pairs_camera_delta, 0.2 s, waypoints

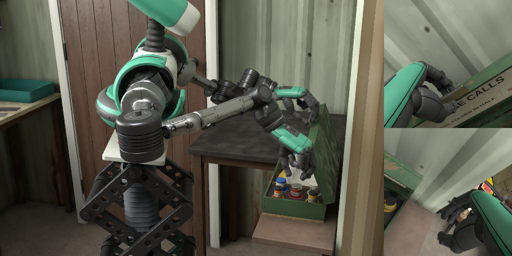R 266 114 1175, 3 94 35, 92 11 -37, 22, tips 15 29 124, 24 65 126, 7 65 126, -10 40 66, -21 39 59. L 360 -28 1411, 55 83 10, -76 44 47, 11, tips 15 -34 124, 24 -60 125, 7 -60 126, -9 -40 66, -21 -39 59. Base. Camera 1487, -3 -94 -34

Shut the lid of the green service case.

R: position x=+0 y=+0 z=+0 thumb thumb_x=+0 thumb_y=+0 thumb_z=+0 index index_x=+0 index_y=+0 index_z=+0 middle middle_x=+0 middle_y=+0 middle_z=+0 ring ring_x=+0 ring_y=+0 ring_z=+0 little little_x=+1 little_y=+0 little_z=+0 | L: position x=-4 y=+2 z=+3 rotation rx=-0.1 ry=+0.1 rz=-0.2 grip=+1 thumb thumb_x=+0 thumb_y=+0 thumb_z=+0 index index_x=+0 index_y=+0 index_z=+0 middle middle_x=+0 middle_y=+0 middle_z=+0 ring ring_x=+0 ring_y=+0 ring_z=+0 little little_x=+0 little_y=+1 little_z=-1 | base forward=+0 left=+0 turn_left=+0.0
